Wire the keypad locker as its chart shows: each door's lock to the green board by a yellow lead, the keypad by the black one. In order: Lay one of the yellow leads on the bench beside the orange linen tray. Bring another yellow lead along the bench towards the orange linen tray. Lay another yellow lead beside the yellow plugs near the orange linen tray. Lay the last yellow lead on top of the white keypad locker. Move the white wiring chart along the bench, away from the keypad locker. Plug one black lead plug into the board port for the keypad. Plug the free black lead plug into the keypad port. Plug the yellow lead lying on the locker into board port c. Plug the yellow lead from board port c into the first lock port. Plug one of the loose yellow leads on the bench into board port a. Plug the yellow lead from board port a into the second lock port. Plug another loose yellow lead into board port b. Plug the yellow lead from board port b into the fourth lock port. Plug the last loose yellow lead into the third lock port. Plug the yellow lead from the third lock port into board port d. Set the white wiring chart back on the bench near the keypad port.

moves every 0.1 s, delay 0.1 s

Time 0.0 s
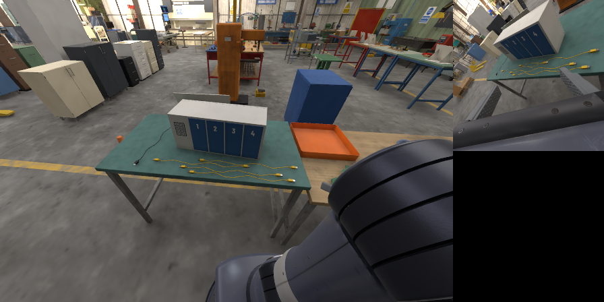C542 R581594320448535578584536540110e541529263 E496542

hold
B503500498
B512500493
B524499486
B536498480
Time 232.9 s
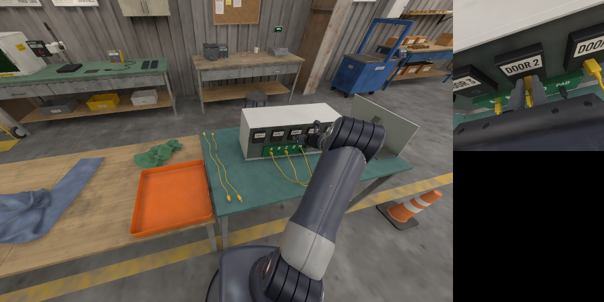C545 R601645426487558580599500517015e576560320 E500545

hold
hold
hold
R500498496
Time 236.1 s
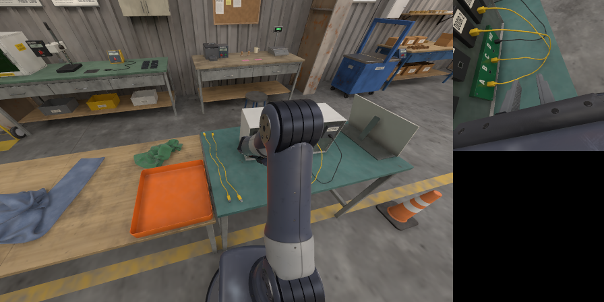C545 R563647379573565522528500404030e533544312 E500545

R478512485499519498505
R479513486499518499500
R479513486500518499503
R478514485500519499500
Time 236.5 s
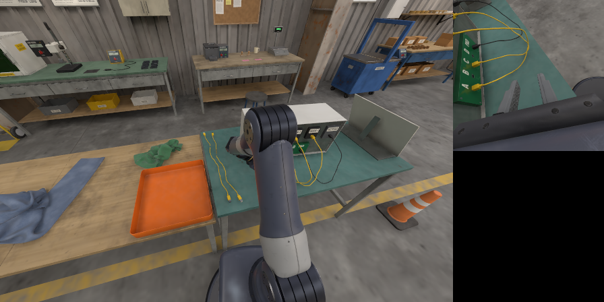C545 R554652373578563500501499400038e526551319 E500545

R478514485499519499503
R478513486499519499500
R477513486500519499503
R477513486500519499500
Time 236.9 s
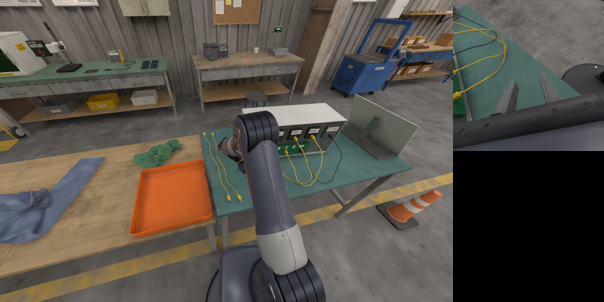C545 R544658367576561477472498404044e520559325 E500545

R477513486499519499503
R477513486499519499500
R476514486500519499503
R476513486500519499500
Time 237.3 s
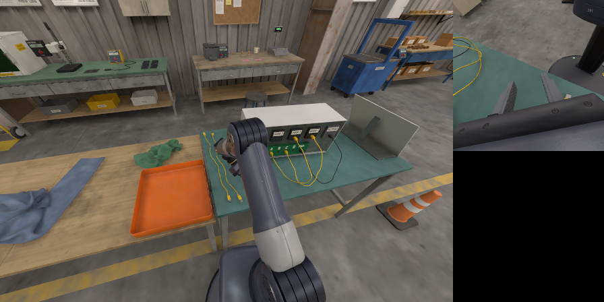C545 R533664360567560456446499416050e516568331 E500545

R476513486499518499503
R477514486499518499500
R478515487500517499500
R483518488500515499500
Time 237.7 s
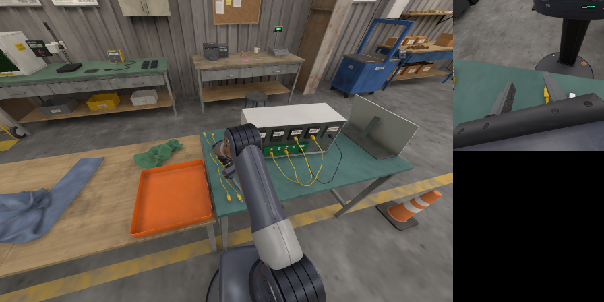C545 R523670354554558439425499434053e514575335 E500545

R487519489500512500500
R493519491500508500500
R497517493500505500503
R500513494
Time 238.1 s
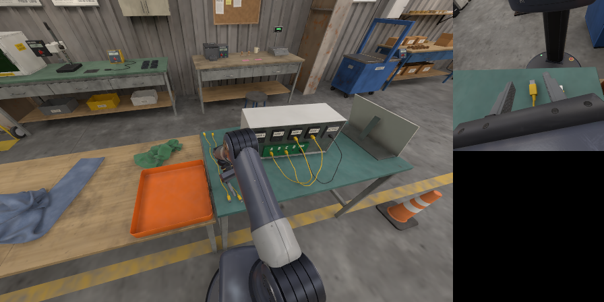C545 R518679350544557431416500446053e513582338 E500545

R501508496
R501504498
hold
hold
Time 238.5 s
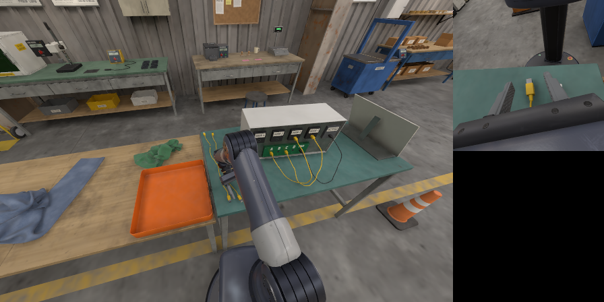C545 R518682349543557430415500447056e513584339 E500545

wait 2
R501500499500500500477
R502502499
R502504499500499500500
R502505500
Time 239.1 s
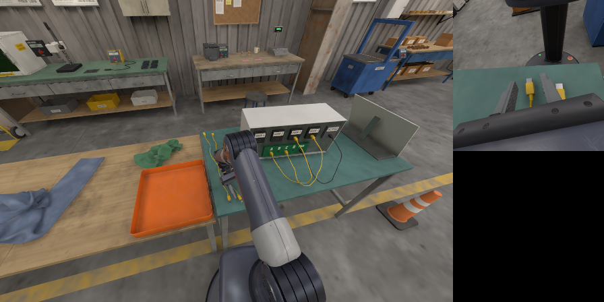C545 R518683349544557430415500447038e513585339 E500545

R502505500500499500500
R502505499
R502505499500499501500
R502505500
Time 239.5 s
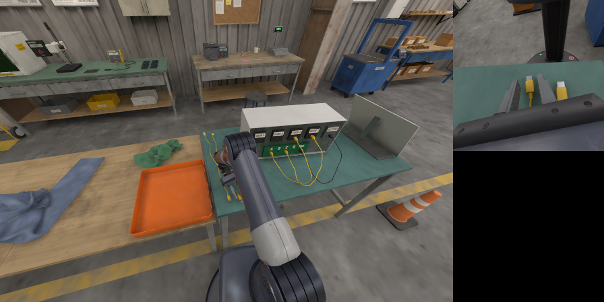C545 R519685350544557431416500446033e513587340 E500545

R502505500501499500500
R502505499
R501505498
R501505499
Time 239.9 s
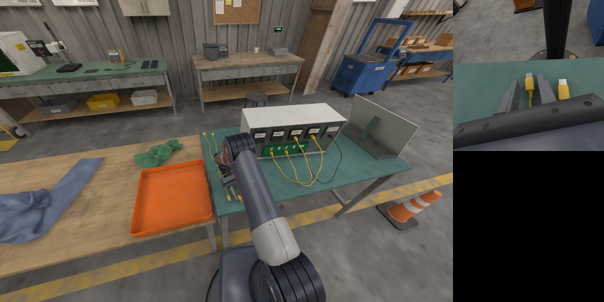C545 R519688350545557432417500445033e512588341 E500545

R501505499
R501505499
R501499499
hold
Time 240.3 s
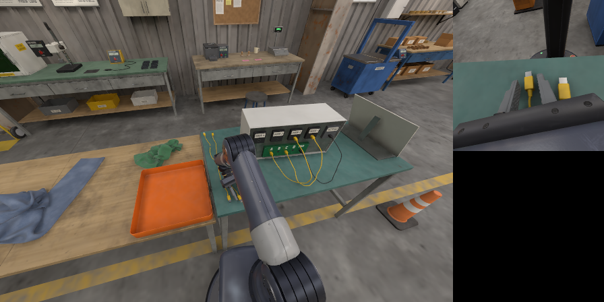C545 R519689350545557431417500445033e512590341 E500545

hold
hold
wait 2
R500499499500500500467
hold
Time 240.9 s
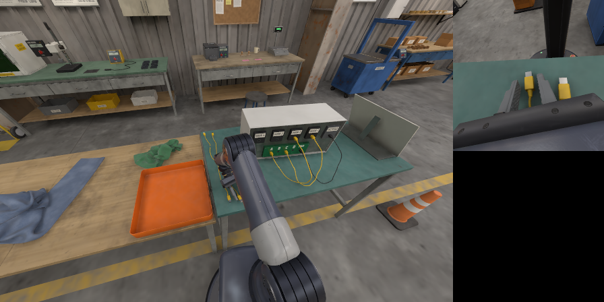C545 R519689350545557432417500445032e512589341 E500545

hold
hold
R501500500
hold
hold
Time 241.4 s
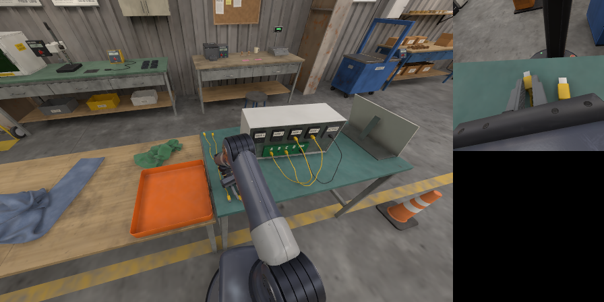C545 R519689350545557432417500445015e512589341 E500545

hold
R501495499
R501488499
R502479499500499501500
R503471499500498501500
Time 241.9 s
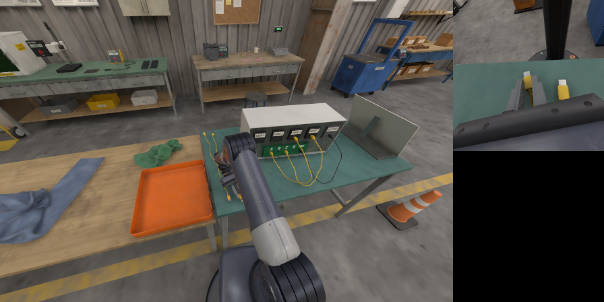C545 R519686350545558432417500445015e512588340 E500545

R505463498501495501500
R507458497502492502500
R511456496502488503500
R513458495502486503500
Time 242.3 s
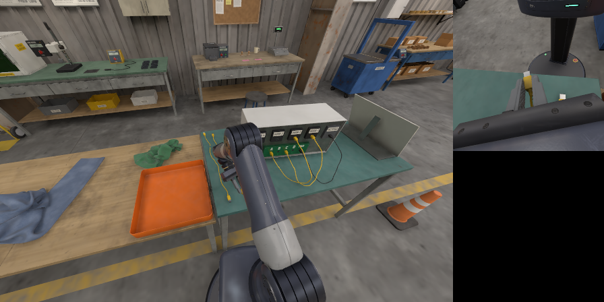C545 R521669349549560438422499437015e514574334 E500545

R515458494503483504500
R516459494504482505500
R516459494504482505500
R515460495503482504500
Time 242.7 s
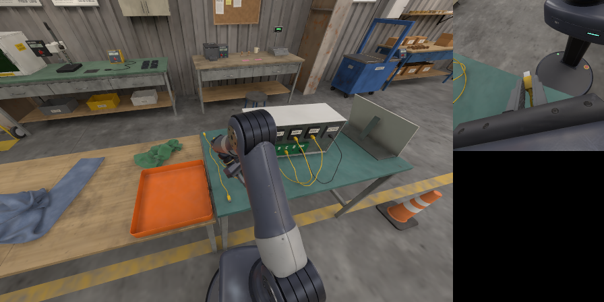C545 R528652348559567455441498419015e517556321 E500545

R514461495503482504500
R515460496503482504500
R515460497503482502500
R515459499502482501500
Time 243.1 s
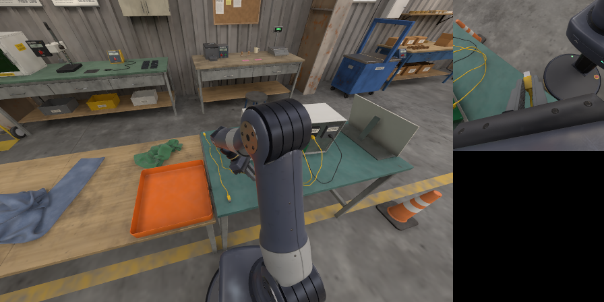C545 R534635346564572475465499406015e523541303 E500545

R515458502502482499500
R515457505502482498500
R514457507501482496500
R514456508500482495500
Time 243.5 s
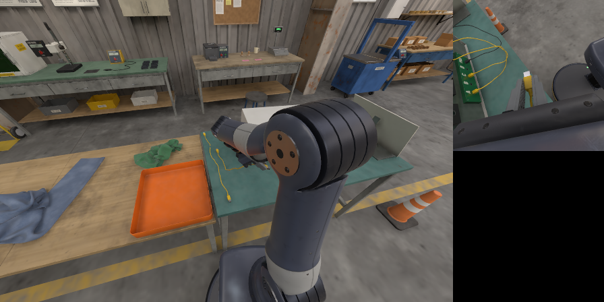C545 R540616348569572496492502400015e530533286 E500545

R514456509501482495500
R514456509501482495500
R514456508501482495500
R514456508501482494500
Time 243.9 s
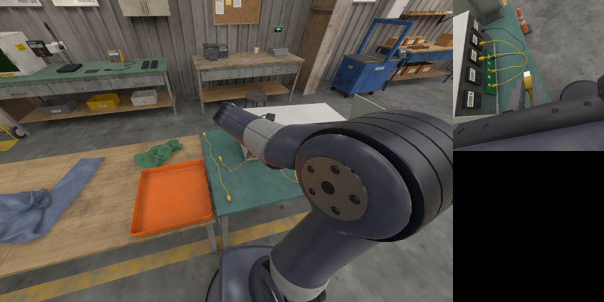C545 R545597352573567516520502402015e537529273 E500545

R513457509501482494500
R513460510501482495500
R515470511501482496500
R517484513501482496500
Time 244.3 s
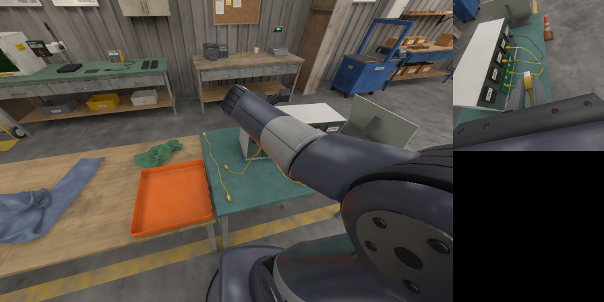C545 R551579357570561537546502411015e543528261 E500545

R519500516501483496500
R519515519501483498500
R520529521500483499500
R521538521500484500500
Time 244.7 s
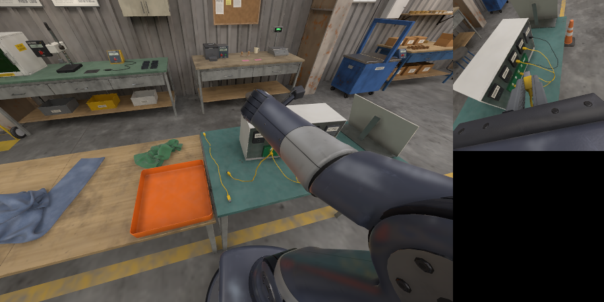C545 R559582365561557555567500426015e545528253 E500545

R521543521500484500500
R521544520500484500500
R520544520500484500500
R519545521499484500500
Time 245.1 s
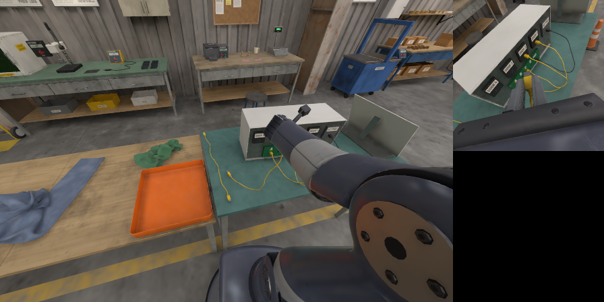C545 R567599374546557568583499444015e543528258 E500545

R517547522497484501500
R515548522496484502500
R513548523495485502500
R512548525495485502500
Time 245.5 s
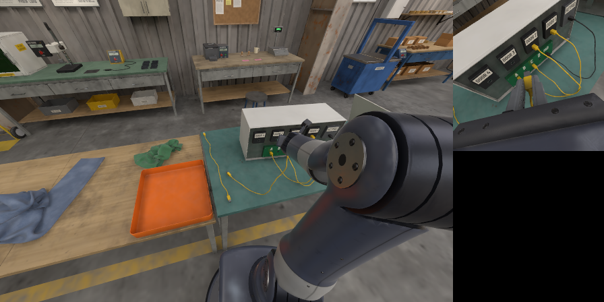C545 R574619384529560575594498466015e545529274 E500545

R512548527496484502500
R513547527497484502500
R513546528500485502500
R513546528502485502500
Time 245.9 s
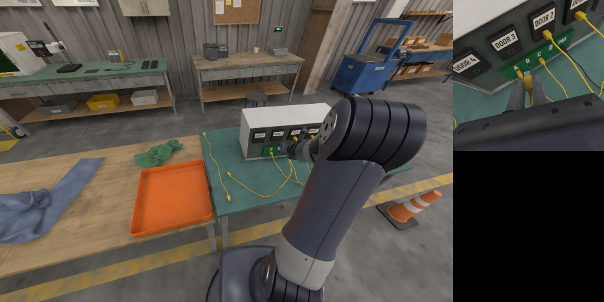C545 R578639396510565576599498489015e554536296 E500545

R512544527504485502500
R511542525505486501500
R508540523505489501500
R505538520504492501500
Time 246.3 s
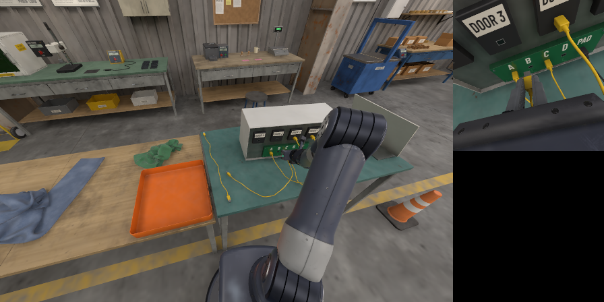C545 R583658408492560579599500511015e567551315 E500545

R503533516503495500500
R501527512502498500500
R500520508
R499513505
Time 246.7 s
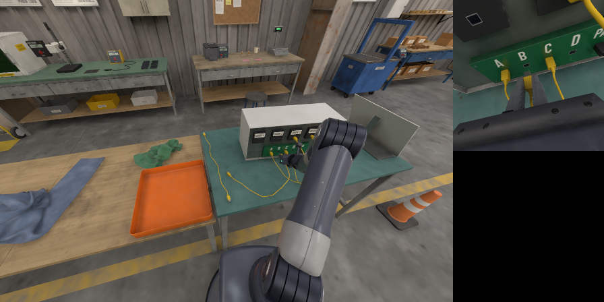C545 R584671415486557581599500517015e574565326 E500545

R499506501
hold
R500500499
hold
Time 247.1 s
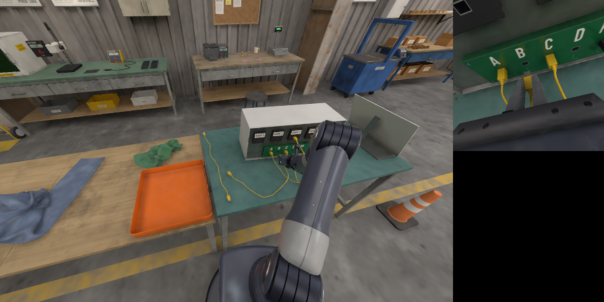C545 R583674416486557581599500517015e574568329 E500545

hold
hold
R499499501
R499498503
R499498504
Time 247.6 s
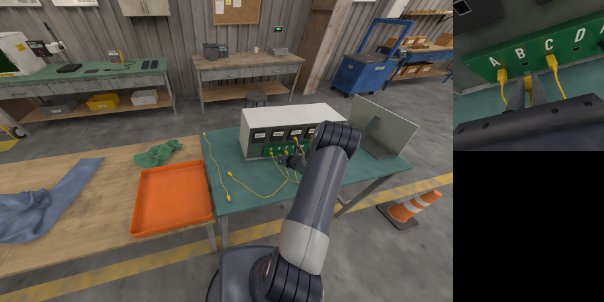C545 R583674417486557581599500517015e574568329 E500545

R499498504
R499499505501500500500
R499499505
R499498505
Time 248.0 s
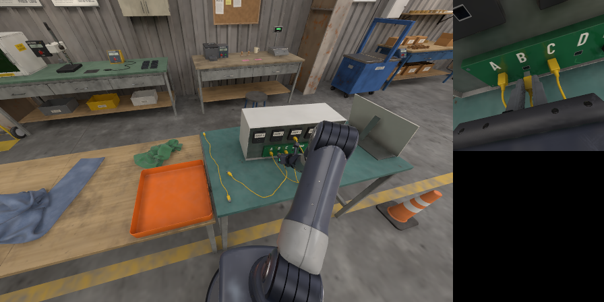C545 R583674419486557581599500517015e574569330 E500545

R499498505
R499499505
R499499505
R499499504
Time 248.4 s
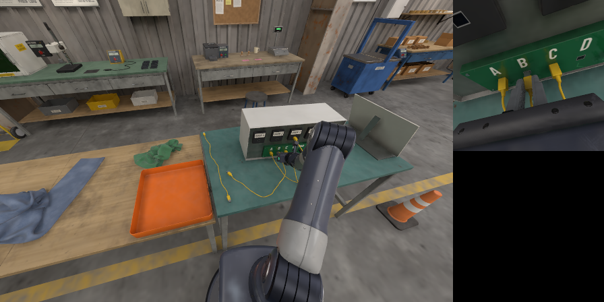C545 R582673421486557581599500517015e573570331 E500545

R498500505
R498500507
R498500507
R498500508
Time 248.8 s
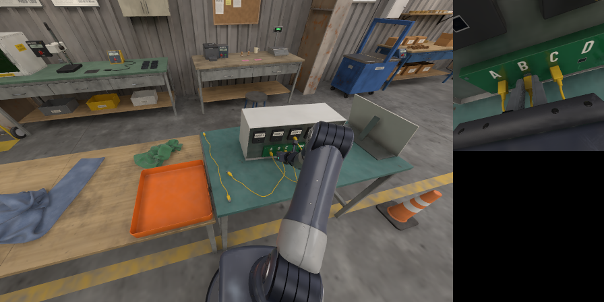C545 R582673423486557581599500516015e572570332 E500545

R498500510
R498500510
hold
hold
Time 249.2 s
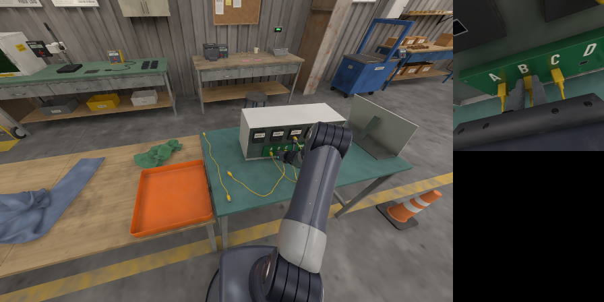C545 R582673425486557581599500517015e572571332 E500545

R499500504
R499500502
R499500499
R499500497
hold
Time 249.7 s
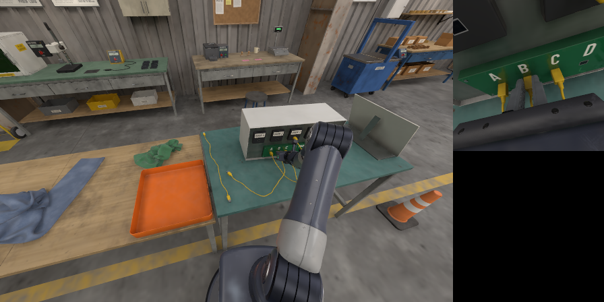C545 R582673424486557581599500517015e572571331 E500545

hold
R499500497500499500512
hold
R500499498
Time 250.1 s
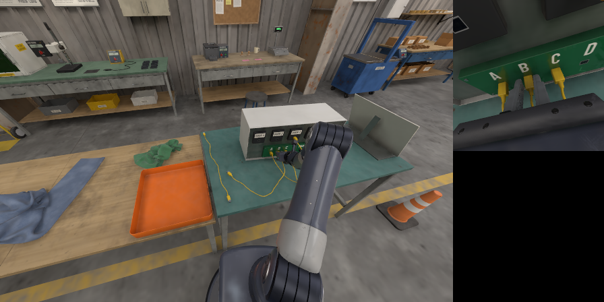C545 R582674423486557581599500517024e572571331 E500545

hold
hold
R500497497
R501496495
R502493491
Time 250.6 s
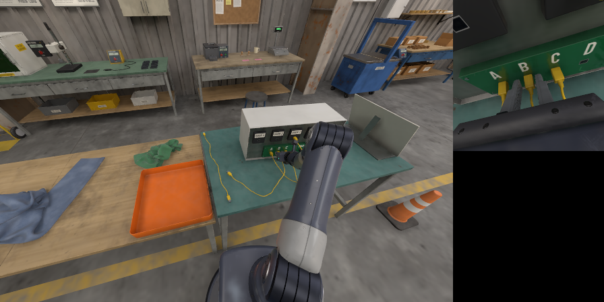C545 R582673423486557581598500517027e573570331 E500545

R501491487
R497488483500499500500
R491487481499498500500
R482487480500496500500
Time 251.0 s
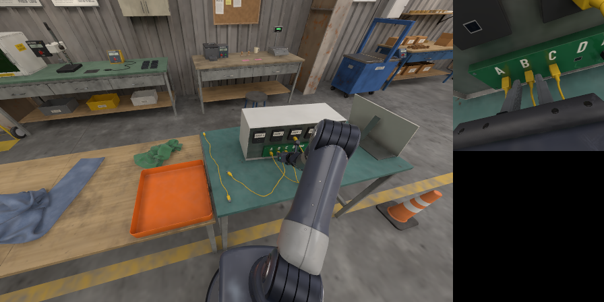C545 R582670418485557581598500518027e573566328 E500545

R472490480500493500500
R461493481500491500500
R452496482500489501505
R447499483500488501500
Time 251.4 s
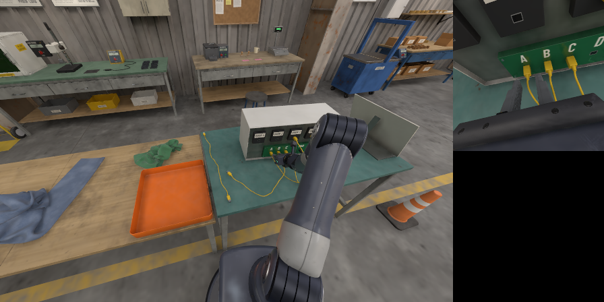C545 R571665409478557579596500527027e568559324 E500545

R446502483500488500508
R445505483499488500500
R444507483499487500506
R445508483500487500500
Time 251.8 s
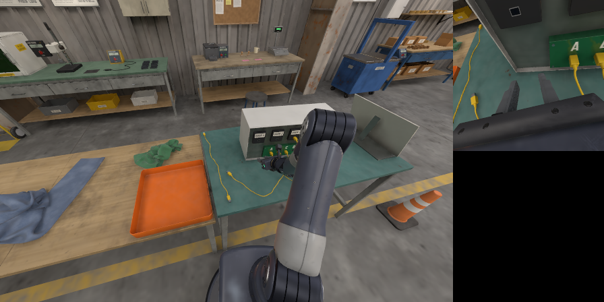C545 R548666401465557574590500543037e560556324 E500545

R446508483500487501506
R446509484500487501500
R448510484500488500504
R453512486500489500500
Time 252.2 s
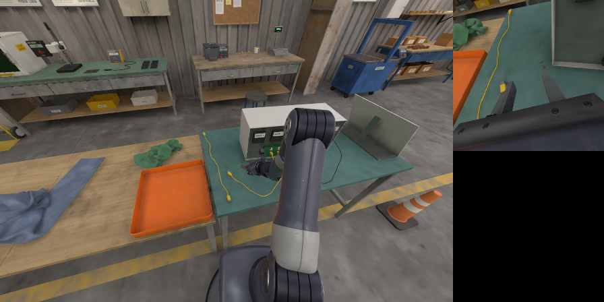C545 R524670394451557566580500559049e550557327 E500545

R459515489500491500500
R470517492500494500500
R479517495500495501500
R488515498
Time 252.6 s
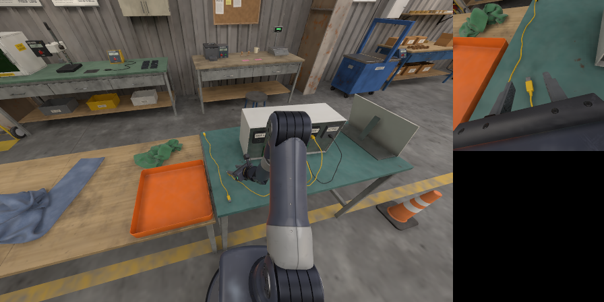C545 R507677388443558559572500569053e541562331 E500545

R494512500
R498506500
hold
hold
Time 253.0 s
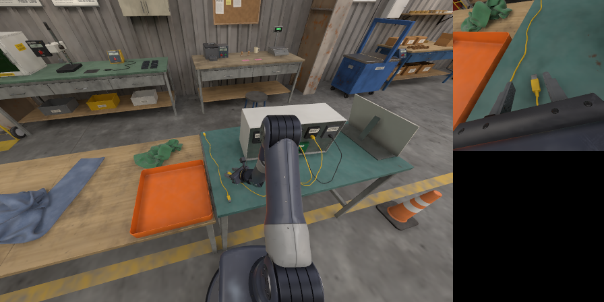C545 R503682388441557557570501571053e539567335 E500545

R501500500500500500480
R502501501
R502503502
R502504502
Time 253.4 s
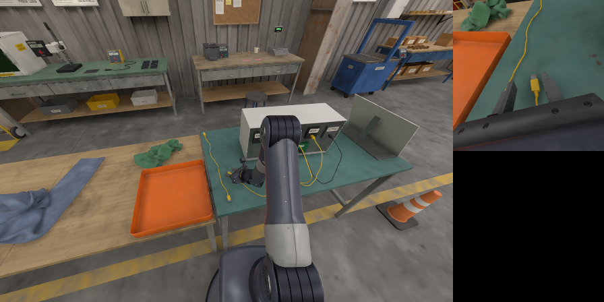C545 R503683389441557557570501571043e539567335 E500545

R502505501501501499500
R502504501
R501504501
R501504501
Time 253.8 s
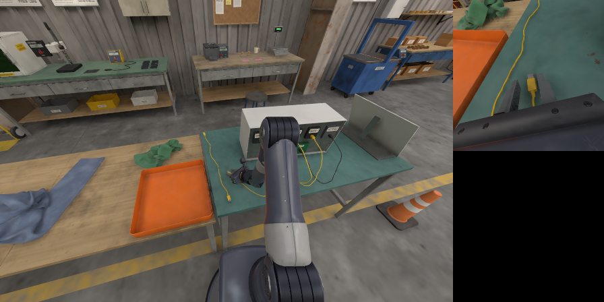C545 R504685390442557558571499571033e539569336 E500545

R501505501
R501505500
R501505500
R500505499
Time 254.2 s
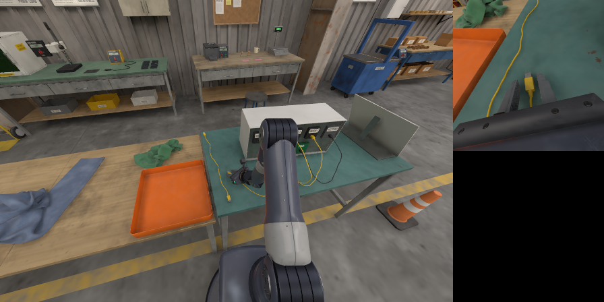C545 R504687390442557558571499571033e539571338 E500545

R500505499
R500505499
R500499499
hold
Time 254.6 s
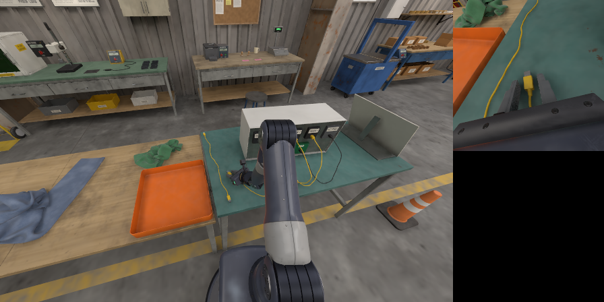C545 R504688391442557559571500571033e539573339 E500545

hold
hold
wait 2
R501499499500500500467
hold
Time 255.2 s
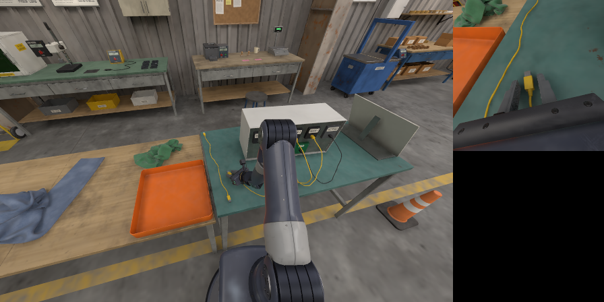C545 R504688390442557558571499571033e539572338 E500545

hold
hold
hold
hold
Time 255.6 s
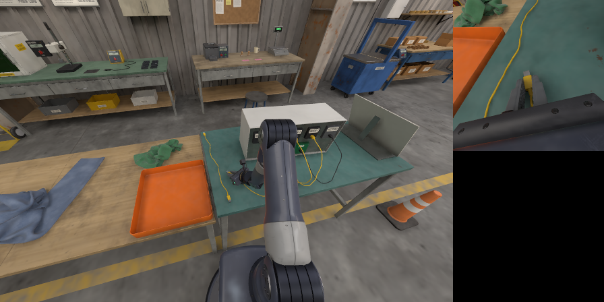C545 R504688390442558558571499571015e539572338 E500545

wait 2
R500494500
R501488500
R504480500500501500500
R509473501500503500500
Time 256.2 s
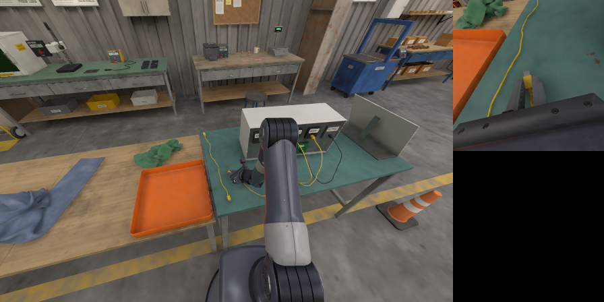C545 R504685391443558558571499570015e539570337 E500545

R517466503500507500500
R525463505500510500500
R534462506500513500500
R542463507500516500500
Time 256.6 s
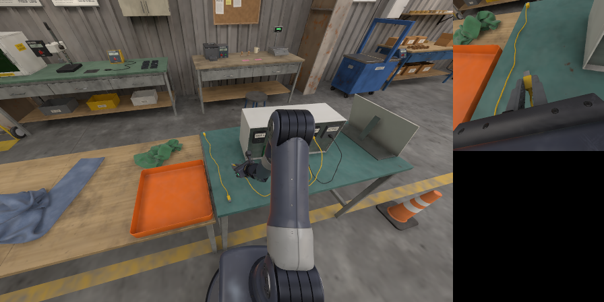C545 R513671393450558564579500562015e542559329 E500545

R545465507500517500500
R546467507500517500500
R547467508500518500500
R545468508500518500500
